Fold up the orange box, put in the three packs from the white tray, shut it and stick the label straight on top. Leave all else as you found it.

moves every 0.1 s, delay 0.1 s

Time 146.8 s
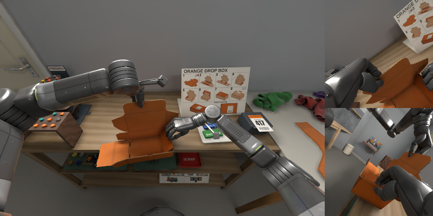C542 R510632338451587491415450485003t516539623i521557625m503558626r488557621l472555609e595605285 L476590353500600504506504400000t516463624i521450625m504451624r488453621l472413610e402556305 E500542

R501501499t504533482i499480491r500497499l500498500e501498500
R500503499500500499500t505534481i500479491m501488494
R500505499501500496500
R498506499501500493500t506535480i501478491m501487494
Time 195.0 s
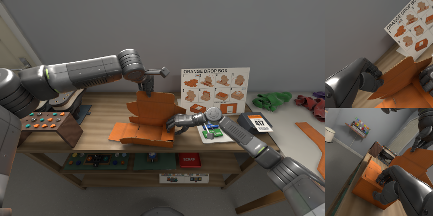C542 R512637350459591504410458511027t515526624i521568626m504568625r487569621l473571609e598604284 L483590372501600505482505402000t516462624i523450626m504450625r487451621l473452609e408544308 E500542

Li497513494r502507496l502501499
hold
R499502499500500500500
L500499499500500500500
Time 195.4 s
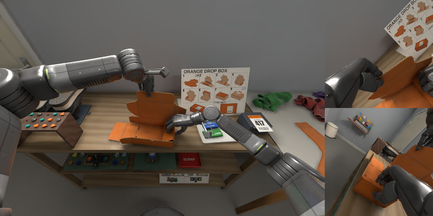C542 R511637350464593504408463511028t515525624i521568626m504568625r487569621l473571609e597602287 L484590372501600505482505402000t516462624i524450625m504450625r488451621l474452609e408544308 E500542

Li495512495m500504498r500506496
R499501499m501500500
Ri500500499 Li496514494
L500499499500500500500
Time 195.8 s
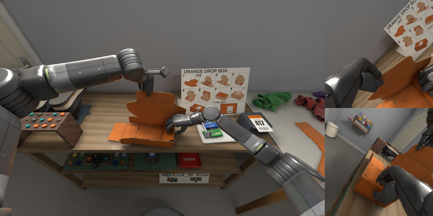C542 R511637350464593504408464511028t515525624i521568626m504568625r487569621l473571609e597602287 L484590371501600505482505402000t515461624i520449626m504449625r487451621l473452609e408544308 E500542

Li500516493m500505498
hold
Ri500500501
Li494512495m501504498r502505497l499500500
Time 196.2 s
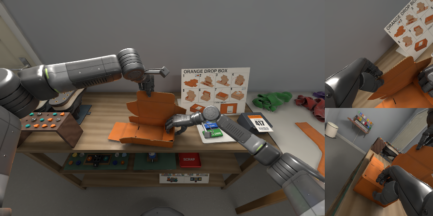C542 R511638350464593504408463511028t515525624i521568625m504568625r487569621l473571609e597602287 L484590371501600505482505402000t517463624i527451625m504450625r487452620l474452609e408544308 E500542

Rm499500500
Rt500500501 Lt500473488r501505498
R500501499500499497500 Lt500488496i500506498m500502499r500503499l500501500
R501503500499498493500 Lt501501501i504501500m500501500r500501500l501501500
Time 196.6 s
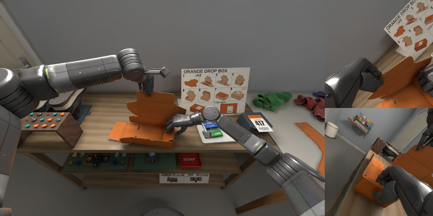C542 R511638350464593504408463511028t515525625i521568626m504568625r487569621l473571609e597602287 L484590371501600505482505402000t515462624i522449626m504449625r487451621l473451609e408544308 E500542

R501505501499498489500 Lt501502500i504500500m499500500r500500499l501499500
R501505502499497488500t500500499 L500500499500499500500t501501499i501499500m500499499r500498499l501498500
R500508501499498487500i500500499 Lt500501499i501498500m500497499r500497500l500497500
R499510500499499485500 L500500498t500503500i502492501m500495500r500495500l500495500
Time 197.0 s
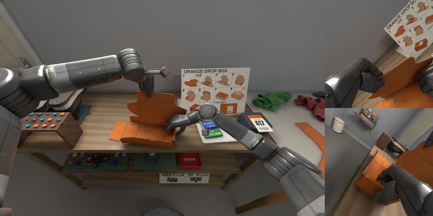C542 R512640351477597502403477508028t515525625i521568626m504568625r487569621l473571609e596599290 L484590371501600505482505402002t517466624i525450626m504449625r487450620l474450609e408544308 E500542

R498512499499500485500 Lt499508500i500483499m500489501r500491500l499487500
R497510499499500487500 Lt498510500i499484498m500488501r500491500l498485500
R498509499499500490500 Lt499505500i497487499r500490501l499490500
R499506499500500493500i500500501 Lt499500500i497496500m500496500r500493501l499494500
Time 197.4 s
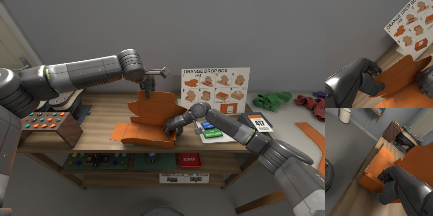C542 R512645350496600500400496508028t515525624i521568625m504568625r487569621l473571609e592596295 L484590371501600505483505402023t516475624i524436625m504437625r487440620l473436609e408544308 E500542

R500504499500500496500 Lt500497500
hold
Ri500499500 Li499501500
hold
hold
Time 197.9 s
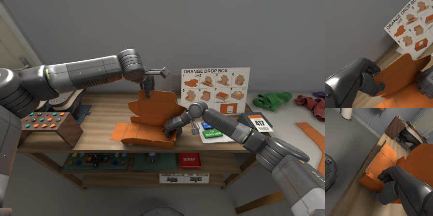C542 R512646350501600500400501508028t515525624i521569626m504568625r487569621l473571609e590595296 L484590371501600505483505402023t515472624i521434625m504435625r487434621l473432609e408544308 E500542

hold
hold
R500499498
R501499498
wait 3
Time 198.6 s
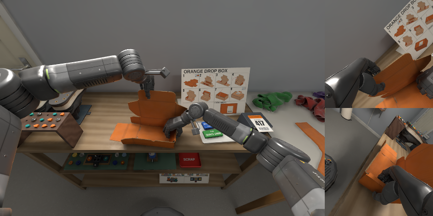C542 R513646350501600500400501508028t515525624i521568626m504568625r487569621l473571609e591595296 L484590371501600505483505402023t515472624i521434625m504435625r487434621l473432609e408544308 E500542

R504499497500502502500t500504500i500499500m500496500r500496500l500496500
R508500496500504503500t500505500m500495500r500495500l500495500
R510498496501503505500t500501500m501500500r500495500l500495500
R507495497501502505500t501514496i500492498m501497498r500496500l500497500
R505494498501501505500t503528489i499484495m501493497l500498500
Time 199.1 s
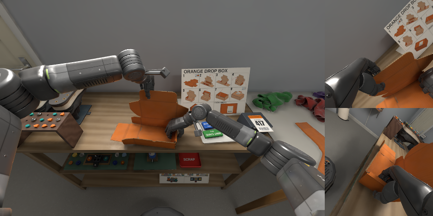C542 R515646349497600500401497511024t515528624i521568626m504566626r487565622l472566609e594596294 L484590371501600505483505402023t515472624i521434625m504435625r487434621l473432609e408544308 E500542

R502494499501500505500t505537482i499479492m500490496r501494498
R501495499t503525487r501494498
R501495500t503522489i499479492m500491497l500497500
R501495499499500499500m500490497
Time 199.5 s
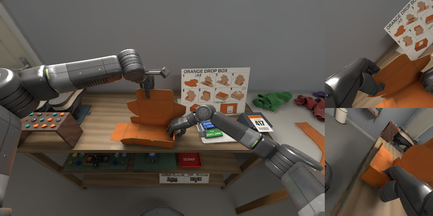C542 R516645349491600502401491512003t516543620i521561624m504562623r488562621l472564609e596597291 L484590371501600505483505402023t515472624i521434625m504435625r487434621l473432609e408544308 E500542

Rt503523488i500478491l500496500
R500498499500500499500t504526487i501478490m501490496r500497499l500496500
Ri500477490m501490496
hold
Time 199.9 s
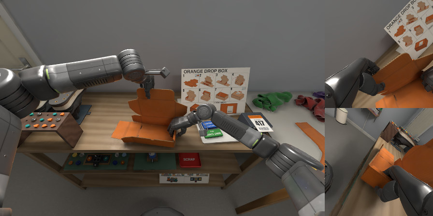C542 R516644349492600501401492512003t517541621i523559624m504559624r488559621l472560609e596596292 L484590371501600505483505402023t515472624i521434625m504434625r487434621l473432609e408544308 E500542

Rt501529485i493481491l500497499
R499498499
R502498498500499500500 L501499496500498500500
R506499496500495500500i498479490 L502499492500496500500
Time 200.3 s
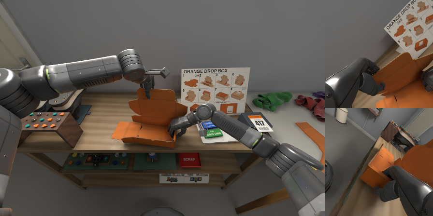C542 R516644349492600501401492512003t517541621i521559625m504558624r488559621l473559609e596596292 L484590371501600505483505402023t515472624i521434625m504434625r487434621l473432609e408544308 E500542

R511501494500492499500 L505499485500494500500
R514502492500490499500 L507498479501491500500
R515501491500489499500 L508498474500489500500
R516501491500489499500 L508498473500487500500
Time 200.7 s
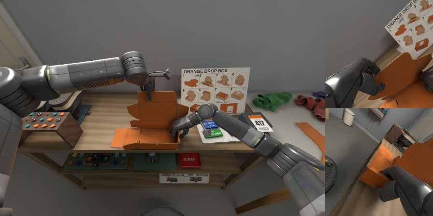C542 R520644347493600500400493502003t518539622i529556624m505558624r488559621l473559609e598596291 L485590366500600505490505401023t515472624i521434625m504435625r487434621l473432609e409543308 E500542

R513501492500490499500 L508499476500489500500
R510501494500492499500t500530485l501498499 L506499482500492500500
R505501496500495498500 L503499489500495500500
R502503498500498496500t500530484i491480490e499495504
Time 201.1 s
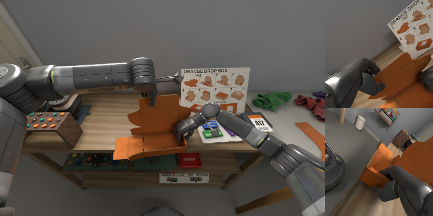C542 R525645345494600499401494489003t518539622i529556624m505558624r488559621l474560609e599595291 L488590358500600505505505400023t515472624i521434625m504435625r487434621l473432609e412542310 E500542

R499505498501500494500l500499500
R498505499501500492500
R498503499501500494500i498480490m500491495
Ri499481491l498500500
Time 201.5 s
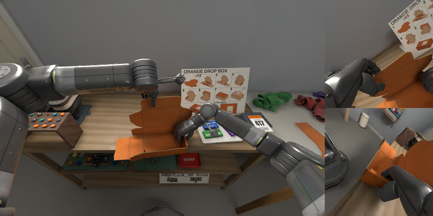C542 R526647344502600500401502487003t515539622i521557624m504558624r488559621l474559609e598594292 L489590356500600505507505400023t515472624i521434625m504435625r487434621l473432609e413542310 E500542

hold
hold
R500500499500500499500i495480490l500499500
Rt501522490i494484493m501493497
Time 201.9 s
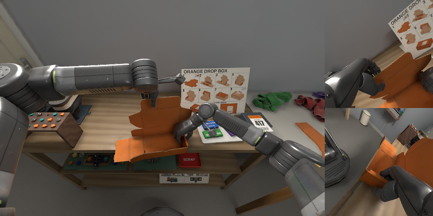C542 R526647344504600500401504487003t516539622i526556624m504558623r488559621l473559609e598593293 L489590356500600505507505400023t515472624i521434625m504435625r487434621l473432609e413542310 E500542

Rt500507498i498496499m500498499r500499500l500499500
Rt500499500i503500500m500501500r500501500l500501500
R500500499t500499500i503501500m500501500r500502500l500502500
Rt500499500i502502500m500502500r500503500l500503500
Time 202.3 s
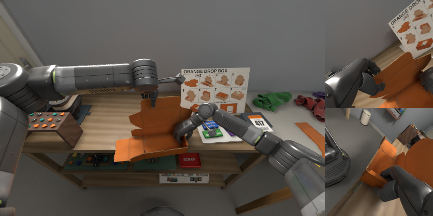C542 R526647344505600500401505487006t516537623i524558625m504559624r488559621l473559609e598593293 L489590357500600505507505400023t515472624i521434625m504435625r487434621l473432609e413542310 E500542

Rt500498500i501502500m500503500r500503500l500503500
Rt500492500i500507500m500507500r500506500l500509500
Rt499487501i499512500m500510501r500508501l500510500
Rt499488501i496513500l500508500
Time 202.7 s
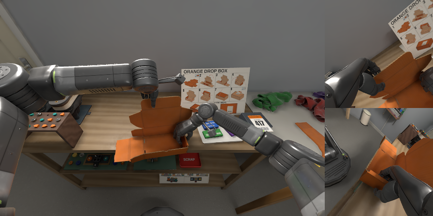C542 R526648344505600500401505487013t516533623i526561625m504563624r488564621l473564609e598593293 L489590356500600505507505400023t515472624i521434625m504435625r487434621l473432609e413542310 E500542

Rt499494501i496508500m500504501r500504501l500504500
Ri496501501m500502501l500502500
R499498499i498497501m500501501
hold
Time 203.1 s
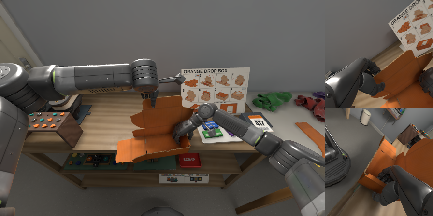C542 R526648344505600500401505487034t515523624i522573625m504571625r488570622l473572609e598593293 L489590356500600505507505400023t515472624i521434625m504435625r487434621l473432609e413542310 E500542

hold
R500498499
hold
hold
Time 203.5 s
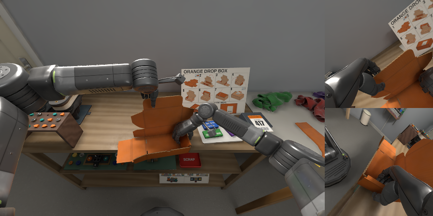C542 R526647344505600500401505487033t515523624i521570626m504571625r488571622l473573609e598593293 L489590356500600505507505400023t515472624i521434625m504435625r487434621l473432609e413542310 E500542

hold
R502498501500497503500t500503500i500496500m500496500r500496500l500497500 L500499497
R504497502500495506500t500505500i500494500m500495500r500494500l500495500 L501499495
R505496502499496506500t500500501i500494500m500494500l500495500 L501499493
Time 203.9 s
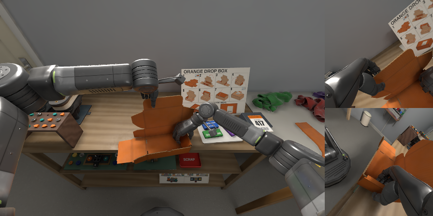C542 R527647344503600500401503485031t515523624i521569626m504570626r488569622l473571609e598593293 L489590356500600505507505400023t515472624i521434625m504435625r487434621l473432609e413542310 E500542

R504496500499498505500t500499500i500493500m500494500r500494500l500495500 L501499493e500495499
R504495500499499505500i500499500m500494500r500494499l500495500 L500499493e499495499
R504494500499500505500i500501499m500494499r500494499l500495500 L500499494e501499500
R504493500500500504500m500493499r500499499l500495500 L500499494e500500500
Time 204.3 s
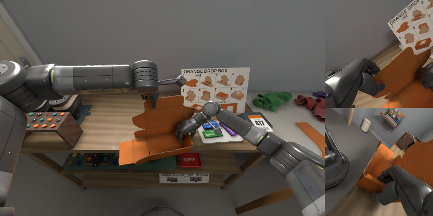C542 R528646345495600499402495482027t515521625i521564626m504563626r488562622l473564609e599594292 L489590354500600505507505400023t515472624i521434625m504435625r487434621l473432609e413541310 E500542

R503495500500500503500t501512498i500493499m500498499r500499500l500495500 L501500494
R502494500500500502500t502528492i499484496m501496497r500497499l500496500
R501495499t504539484i499478492m501491495r500496499
R501496499500500499500t503532485i499481491m501491496r500495498
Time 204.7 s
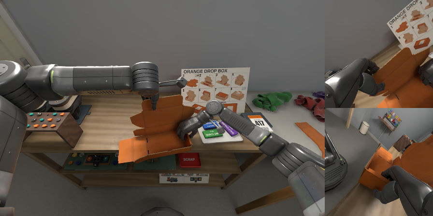C542 R529644345491600498402491482005t516537622i520556624m504558624r488559621l472559609e600594291 L490590352500600505507505400023t515472624i521434625m504435625r487434621l473432609e413541310 E500542

R500497499500500498500t503527487i499479490m500491497l501496499
Ri500478490m500490497
Rt503528487i500477490
Rt503530486m500490496
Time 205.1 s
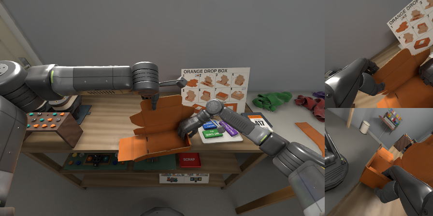C542 R529643345493600498402493482003t516537622i521555624m504555624r488557620l473557609e600593291 L490590352500600505507505400023t515472624i521434625m504435625r487434621l473432609e413541310 E500542

Rt503530485i499477489
hold
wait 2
L498499499
hold
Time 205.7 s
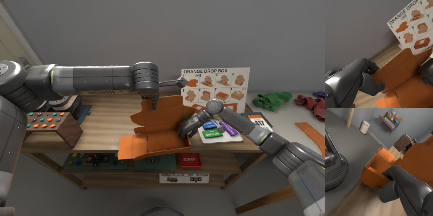C542 R529643345493600498402493482003t516537622i521555625m503555624r488556620l473556609e600593291 L490590352500600505507505400023t515472624i521434625m504435625r487434621l473432609e413541310 E500542

hold
Rt502530485m502490495r500499500l499499500
hold
hold
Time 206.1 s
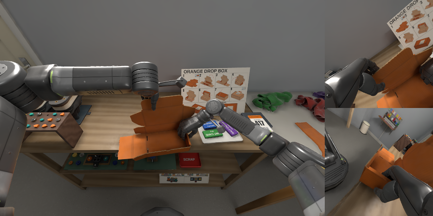C542 R529643345493600498402493482003t516537622i521555625m504555624r488556620l472556609e600593291 L489590352500600505507505400023t515472624i521434625m504435625r487434621l473432609e413541310 E500542

R494500500500502499500l501498500 L494499503500502500500
R488502501500505499500 L489499507500504500500
R484502502500506499500 L486499510500506500500
R485503502501506499500 L487499509500506500500
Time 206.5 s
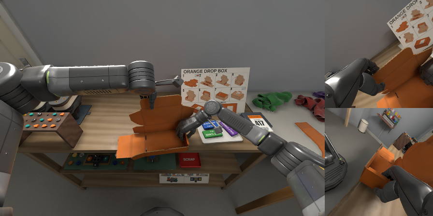C542 R527644346494600498401494486003t516537622i521555625m505555624r488556620l472556609e599594292 L487590354500600505504505400023t515472624i521434625m504435625r487434621l473432609e411541309 E500542

R489504501501504498500 L491499505
R496507500501502496500
R499507499501500495500
R500507499500500495500
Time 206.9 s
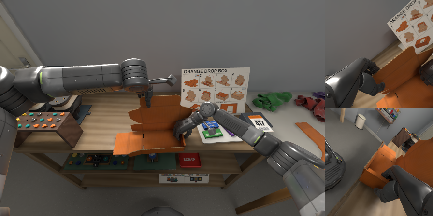C542 R524646346497600500401497490003t516537623i521554625m505555624r488556620l472555609e597595292 L484590356500600505499505400023t515472624i521434625m504435625r487434621l473432609e407542307 E500542

R500505499500500496500t501530485m499489494r500498500l501498499 Li500501500
R500503499
hold
hold
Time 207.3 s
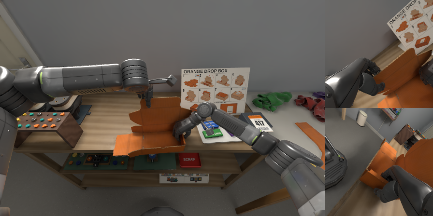C542 R524647346501600499400501490003t515536623i521554624m503554624r487555621l472554609e596594294 L484590357500600505499505400023t515472624i521434626m504435625r487434621l473432609e407542307 E500542

Rr501497499
Li500501500
L500490499
R501503499 L501475498500501500500
R501504499 L507472489503504499500
R501505499 L517487475507509498500
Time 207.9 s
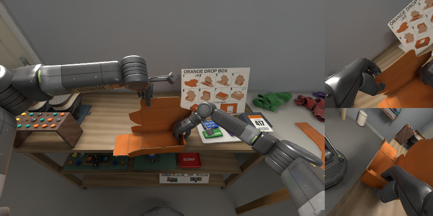C542 R523647346501600499401501490003t515536623i521553624m502554624r488555621l473554609e596594294 L484587356500600505499505400023t515472624i521434626m504435625r487434621l473432609e407541307 E500542

L525507463511513498500e499502500
R501505499e500500500 L528519460512515498500
L529524459512515498500
L529524459511515497500
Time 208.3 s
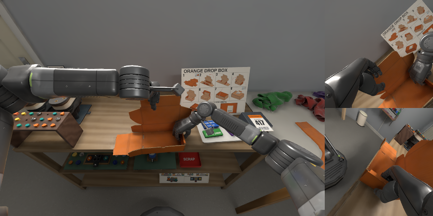C542 R523647347501600500400501490003t515535623i521553624m503554624r488554620l473554609e596594294 L493586345504598517484518403023t515472624i521435626m504434625r487434621l473432609e407540307 E500542

Rt501531485l499500500 L528530462511513497500
L528533467512511497500
L529538477513506497500
Rm502489494l501499500 L529544488514502496500
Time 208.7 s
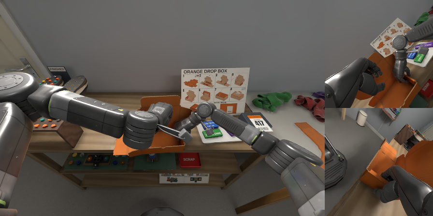C542 R523648347501600500400501490003t515535623i521553624m503554624r488554620l472554609e596594294 L504598331512594531468534411023t515472624i521435626m504434625r487434621l473432609e414549312 E500542

L527547496514498495500e542546508
L526548499514496494500e542546503
L525546499514496494500e538551497
L520542500512497495500e526556489
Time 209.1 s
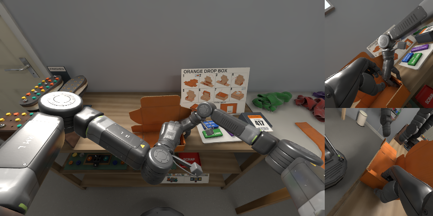C542 R523647347501600500400501490003t515535623i521553624m503554624r488554620l472554609e596594294 L516616328517586548471551419023t515472624i521435626m504434625r487434621l473432609e430567315 E500542

L513536501508498497500e510552485
Rt501530486l500499500 L505528502e499540485
L501518505e494527488
L498509507e492515493
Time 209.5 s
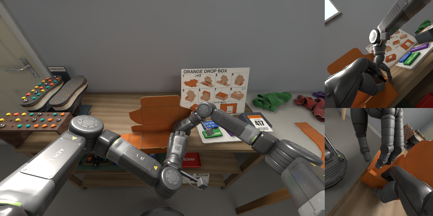C542 R523648347501600500400501490003t515535623i521553624m503554624r488554620l472554609e595594294 L522630329519579559476561425023t515472624i521435626m504434625r487434621l473432609e436586310 E500542

L498502509e493507496
L498500510e495501499
L498501510t499499500e497498500
Ri499480490m502489493l499498500 L498500508
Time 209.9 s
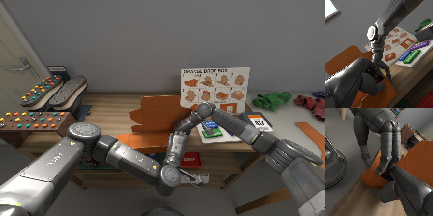C542 R523647347501600500400501490003t515535623i521553624m503553624r488554620l472554609e596594294 L522633332519579559476562425023t516472625i521435626m504434625r487434621l473432609e433590308 E500542

L498500507
hold
Lt498497499r500499501
hold
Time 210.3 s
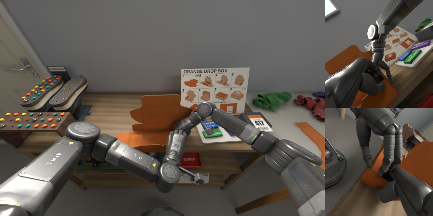C542 R523648348501600500400501491003t515535623i520553624m503553623r488554620l471552609e595594295 L522633334519579558476561425024t516474625i521435626m504435625r487435621l473432609e433590309 E500542

Lt498496499r500498501
L498500503
L498500499500502501500t497495499
L497500496499504501500m500499500
L498501496498504501500t497495500
L498502497497502500500
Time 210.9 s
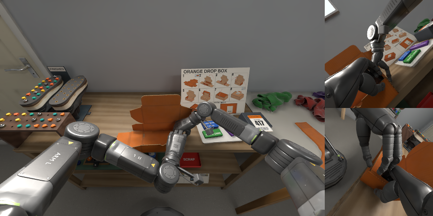C542 R523648347501600500400501491003t515535623i520553624m503553623r488554620l471552609e595594294 L521633333520579558474561425022t515472624i521435626m504435625r487434622l473432609e431589308 E500542

L498503498498500501500r500501500
L497505498498500501500t499500500
L497507498t499502500
L496510498t499503500
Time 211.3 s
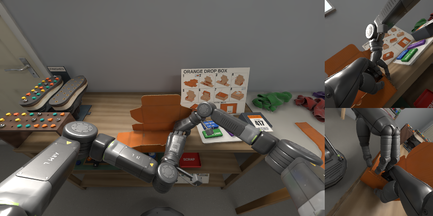C542 R523648347501600500400501491003t515535623i520553624m503553623r488554620l471552609e595594294 L521634332520581555472558424019t515468624i521434626m504434625r487434622l473432609e431589308 E500542

L496512498t500503500
Rt502530486m502488493r500499500l502500500 L496514499t501502500
L497513500i499506499
Li499509498
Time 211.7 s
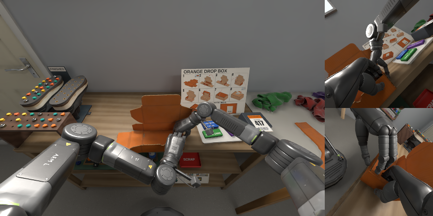C542 R524648348501600500400501491003t514535623i520553624m502553623r488554620l471553609e596594295 L520635331521580556472560425025t514471624i522429626m504434625r487434622l473432609e430591308 E500542

R500505497m504487492l500498499 Li499511498
Li499513497
Li499514497
L498503501498499502500t500507500i499507498m500494500r500493500l500493500e501497502
L498489498499500500500t500513500i500501498m500488500r500489500l500488500e500492504
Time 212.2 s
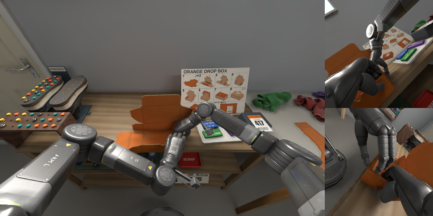C542 R523648348501600500400501491003t514535623i520553624m501553623r488554621l471552609e595594295 L520636331522580556473560425025t515471624i521428626m504434625r487434622l473432609e430591308 E500542

R500503498 L495472493t500516500i500494499m500485500r500486500l501488500e496485506
R500500499500500500500 L489457489498499499500i500489500r500489499l501492500e489480507
R500498500 L477457490493498500500i500490501l500495500e478476505
L465469496486498501500i500494501l499496500e463474500
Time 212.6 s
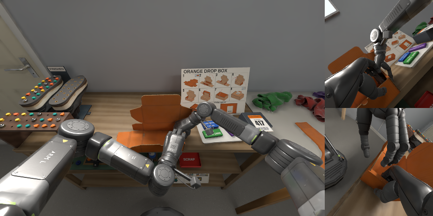C542 R523647347502600500400501490003t515535623i520553624m501553623r488554621l472552609e595594294 L518626329522580555473560424051t515487624i521424625m504419625r487420622l473419609e428586309 E500542

R500498499501500500500 L456478502481497502500r500499500e452473494
R500499497501499500500i499479489m504486491r500498499l499500500 L454484505480497502500i500499500e449470490
R500499497501497500500 L455487506481496500500e451472485
R500500496 L457489506482494498500e453476481
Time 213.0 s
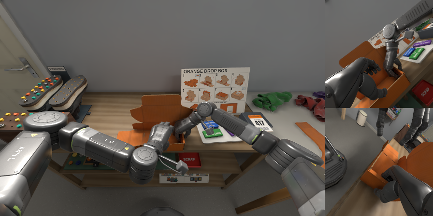C542 R524647347502600500401502490003t515535623i520553624m502553623r488553620l472552609e596594294 L503617328518591537475541412056t515489624i521418626m504418625r487417621l472415609e411575307 E500542

R500499497500497500500t501530486m503487492r500499500l501500500 L460492507483492494500e456485476
R500500496500497500500 L465496509486490491500e462493475
R501500497500496500500 L468501510488488488500e468496475
R501499497501497500500 L470502510489487488500
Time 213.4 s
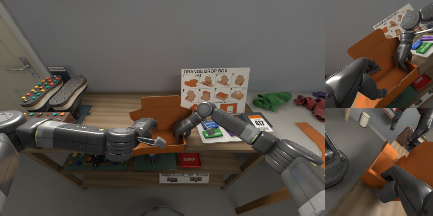C542 R524647346502600500401501486003t515535623i521553624m503553623r488553621l472552609e596594294 L487614330523596518487521403056t515489624i521418625m504418625r487417621l472415609e394569299 E500542

R501499497501497500500m502488492r500498499 L471501509490487488500
R501499497501497500500 L474501508491488489500
R501500497 L477501507492490491500
Rm503487492 L481501506493492493500
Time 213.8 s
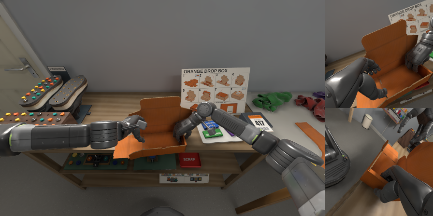C542 R524647345502600500402502482003t515535623i521553624m502553623r487553620l472552609e596594294 L477615334536593509506508400056t515489624i521418625m504418625r487417621l472415609e383568289 E500542

L487500504496494495500
Rm501489493 L494500501
R500499499m497495497
R500499499500499501500m498494497l501499500
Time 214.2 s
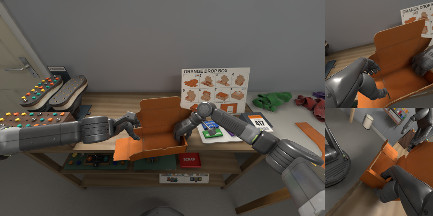C542 R524647345502600501402502481003t516535623i522553624m507553623r487553620l472552609e596594294 L471615336542590506515500401056t515489624i521418625m504418625r487417621l472415609e379568284 E500542

Rt500530486m500490494
hold
hold
Rm501489493
